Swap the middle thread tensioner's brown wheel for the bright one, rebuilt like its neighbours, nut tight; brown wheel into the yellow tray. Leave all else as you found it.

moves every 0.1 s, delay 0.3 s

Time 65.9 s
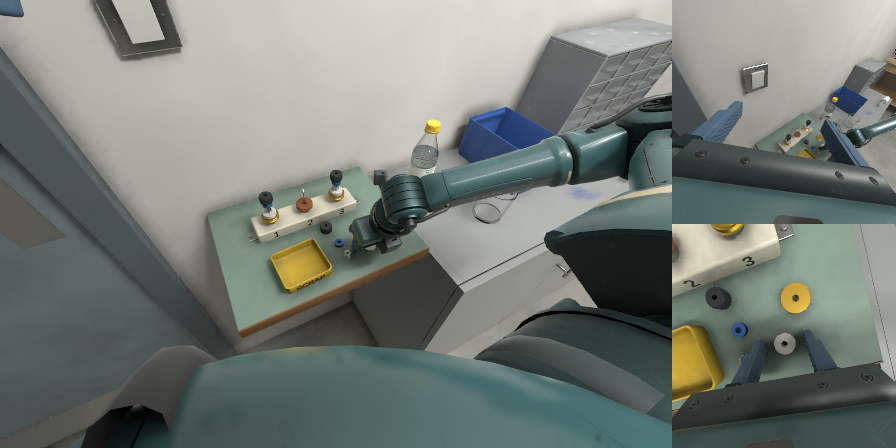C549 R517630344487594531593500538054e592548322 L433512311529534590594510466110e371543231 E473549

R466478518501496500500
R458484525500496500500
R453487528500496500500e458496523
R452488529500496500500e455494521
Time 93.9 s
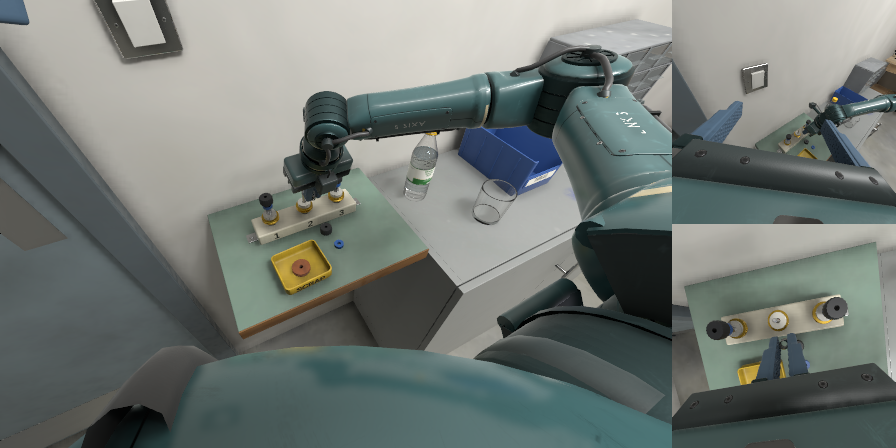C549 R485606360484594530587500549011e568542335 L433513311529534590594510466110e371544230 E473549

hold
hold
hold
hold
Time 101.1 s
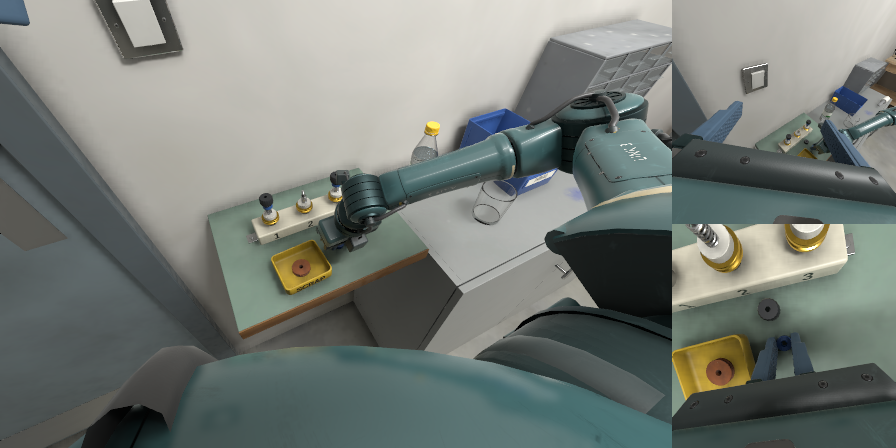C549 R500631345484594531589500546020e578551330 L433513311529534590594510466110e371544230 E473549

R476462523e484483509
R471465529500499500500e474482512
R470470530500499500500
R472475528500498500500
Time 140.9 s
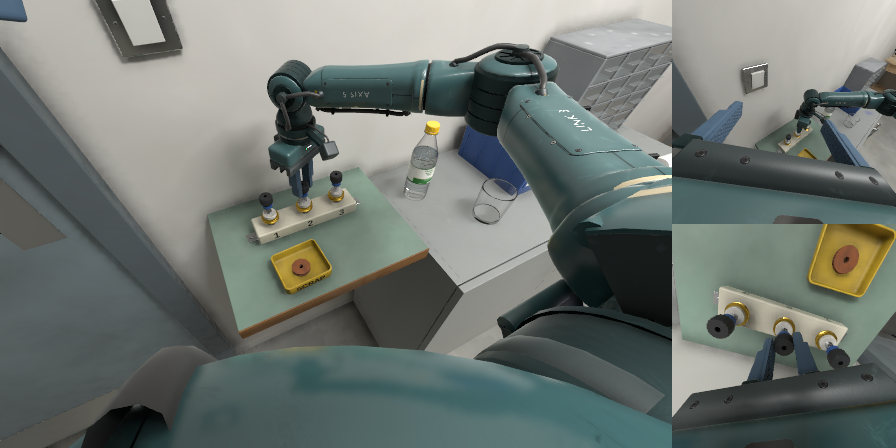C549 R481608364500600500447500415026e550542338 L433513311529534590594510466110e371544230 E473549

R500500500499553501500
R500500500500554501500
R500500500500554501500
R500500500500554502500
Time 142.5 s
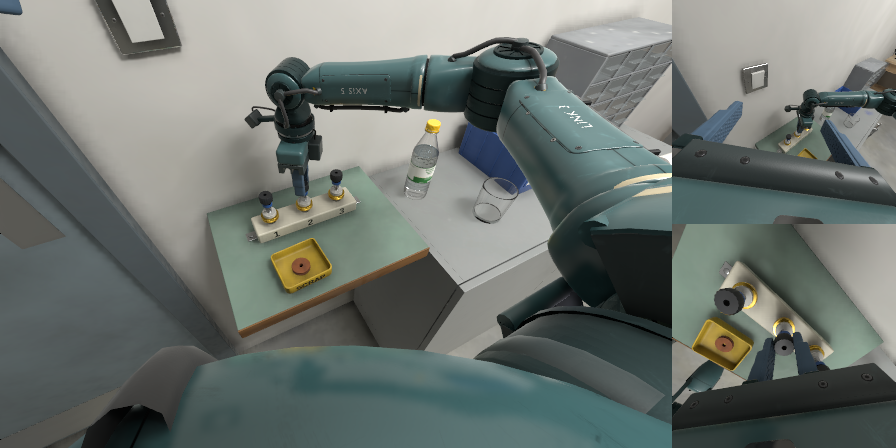C549 R481607365500600500523500597026e549541338 L433512311529534590594510466110e371543230 E473549

R501500499500554501500e501497500
R501500499499554501500
R500500499499554501500
R500500499499554501500
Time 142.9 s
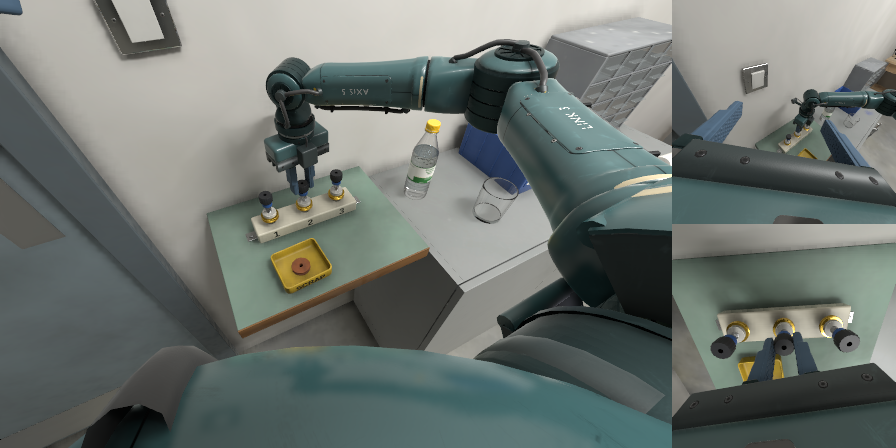C549 R481607365500600500586500551026e550541338 L433512311529534590594510466110e371543230 E473549

R500500499500554502500
R500500499500546502500
R500500499500532501500
R500500499500522501500
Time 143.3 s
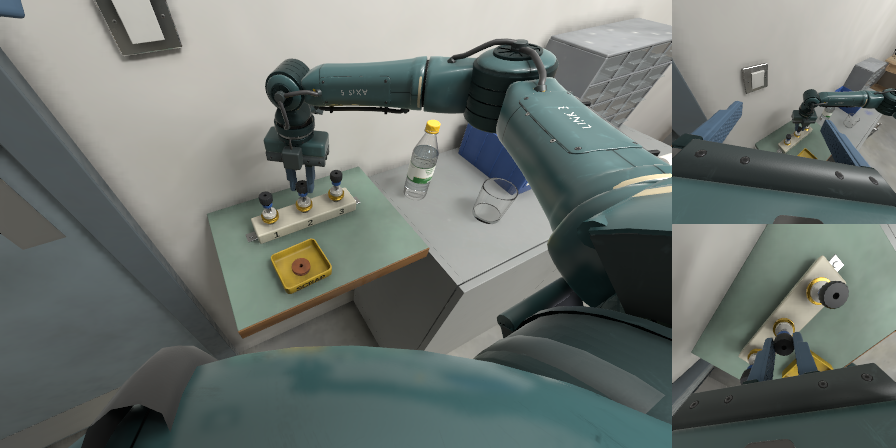C549 R481608365501600500597499474026e549541338 L433512311529534590594510466110e371543230 E473549

R500500499500518501500
R500500499500515501500
R500500499500511501500
R500500499500508501500
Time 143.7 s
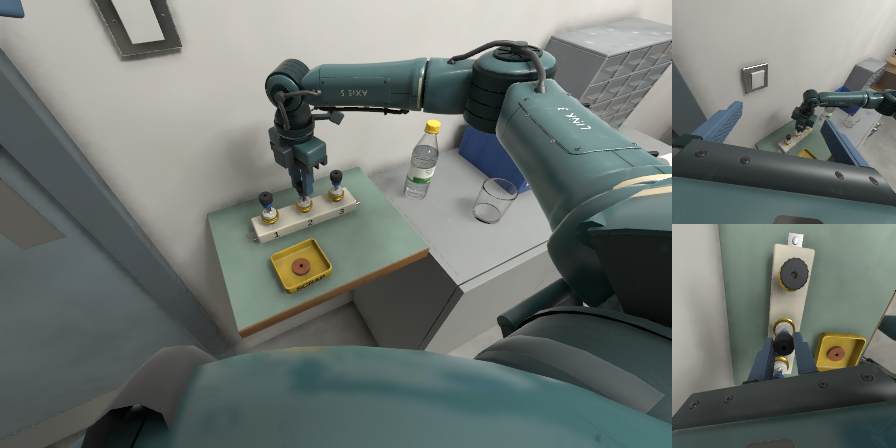C549 R481608365501600500570499429026e549542338 L433512311529534590594510466110e371543230 E473549

R500500499500506501500
R500500499500506501500e502496500
R500500499500506501500
R500500499500506501500
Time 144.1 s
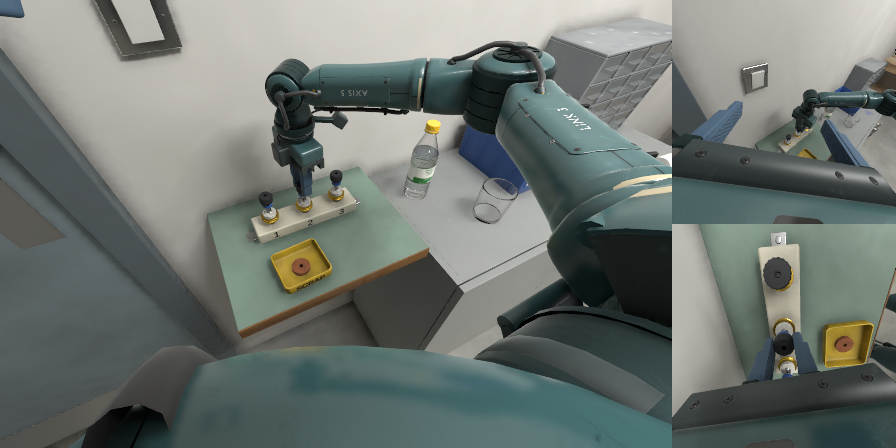C549 R481608364501600500557499418026e549542338 L433512311529534590594510466110e371543230 E473549

R500500499500506501500
R500500500500506501490
R500500500500506500500
R500500500500499500500
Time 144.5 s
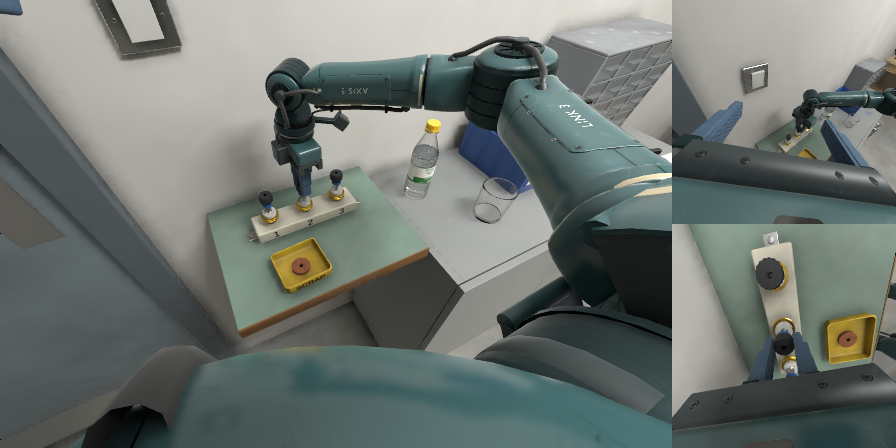C549 R481607364501600500549500413025e549540338 L433512311529534590594510466110e371543230 E473549

hold
hold
hold
hold
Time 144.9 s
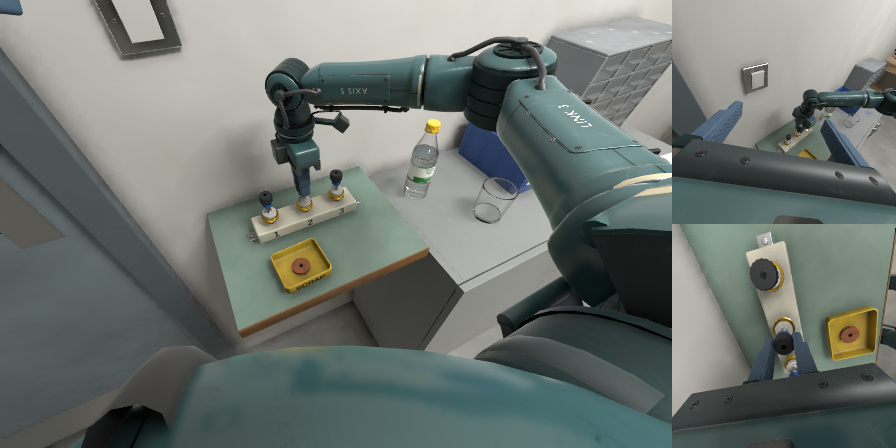C549 R481608364501600500545499411025e549541338 L433512311529534590594510466110e371543230 E473549

R500500500500505500500
R500500500500510500500
R500500500500513500500
R500500500500514501500
R501500500500510501500
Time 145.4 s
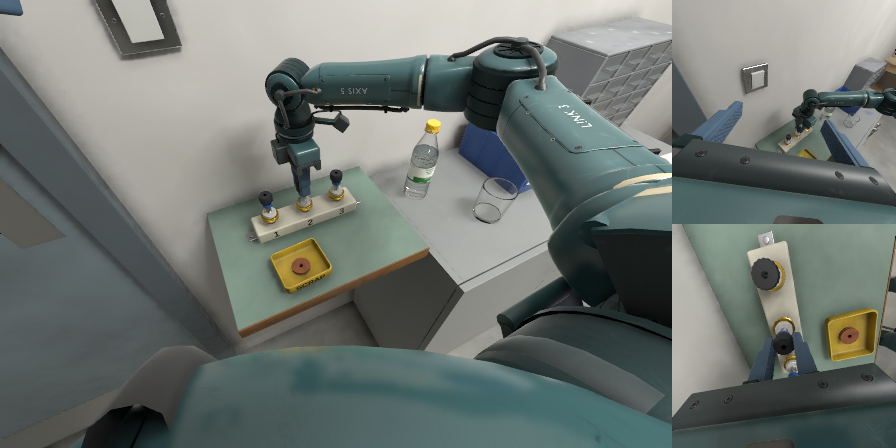C549 R481608364501600499544499410025e549541338 L433512311529534590594510466110e371543230 E473549

R501500500
hold
R501500500501502500500
hold
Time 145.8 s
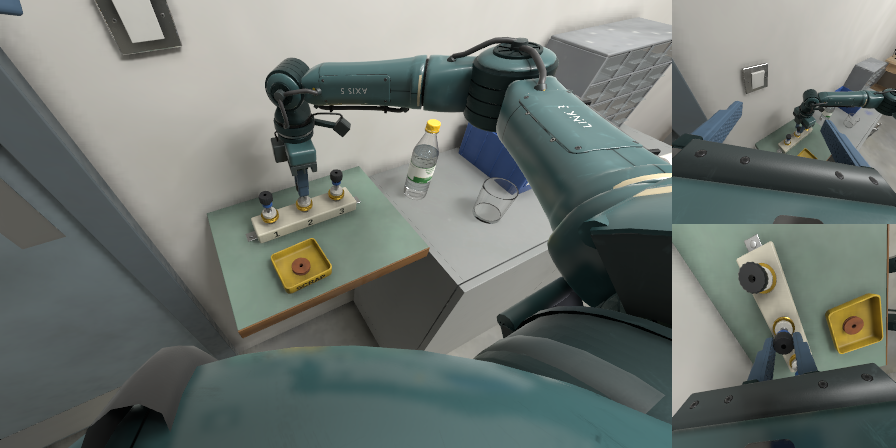C549 R481608364500600499530499405025e549541338 L433512311529534590594510466110e371543230 E473549

hold
R501500500500501500519
hold
hold
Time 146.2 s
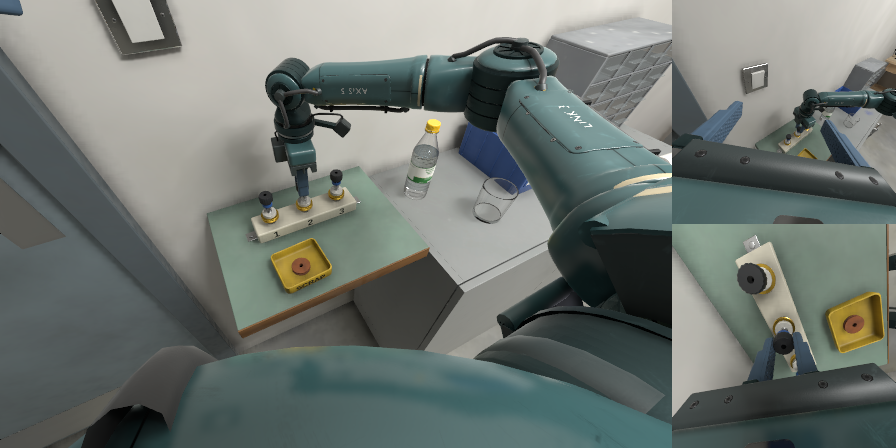C549 R481608364500600499529499404025e549541338 L433512311529534590594510466110e371543230 E473549

hold
R500498500
R500489500
R501478500501499500500
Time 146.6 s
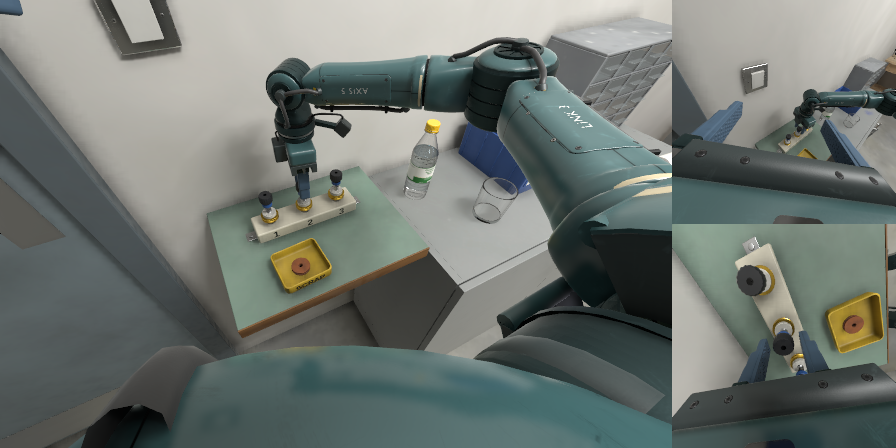C549 R481608364500600499529499404044e549541338 L433512311529534590594510466110e371543230 E473549

R504465499501495500500
R509458498500490500500
R517459497501487500500
R523466496504487500500
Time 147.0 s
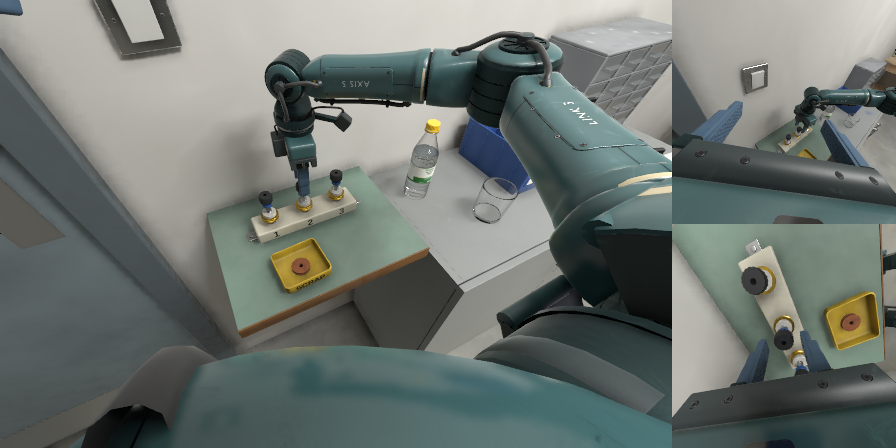C549 R481603364500600500529500404044e550539338 L433512311529534590594510466110e371543230 E473549

R524476497507486500500
R524484498508485501500
R527488497509485501500
R533489496510485502500
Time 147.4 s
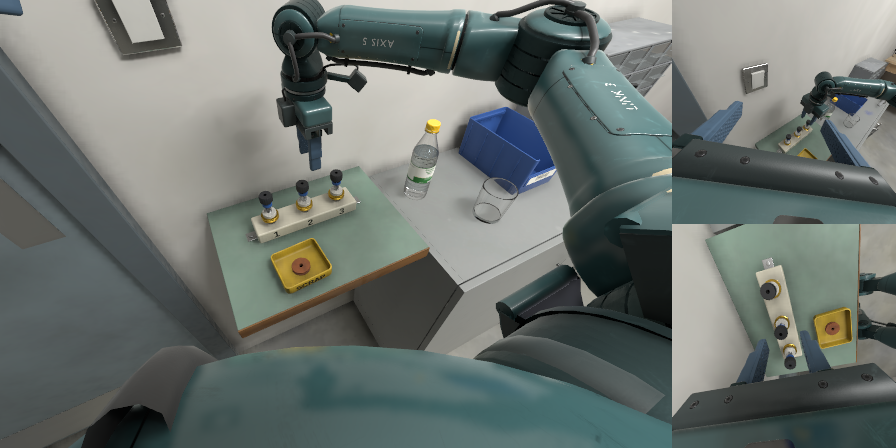C549 R487586363499600503545503411044e558532337 L433512311529534590594510466110e371543230 E473549

R536490495510485502500
R538490495509485501500
R537490496509485501500
R535491496509486501500
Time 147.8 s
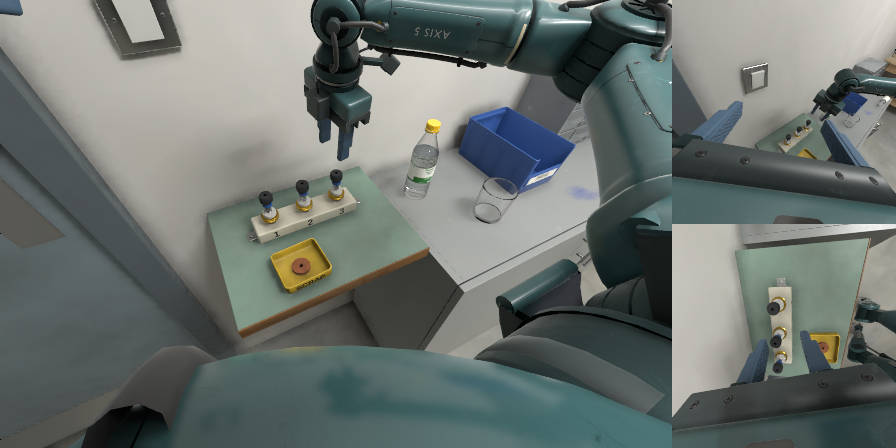C549 R499580362495599516563515424044e574530333 L433512311529534590594510466110e371543230 E473549

R528493496507489501500
R519495497505493501500
R509498499502496500500
hold
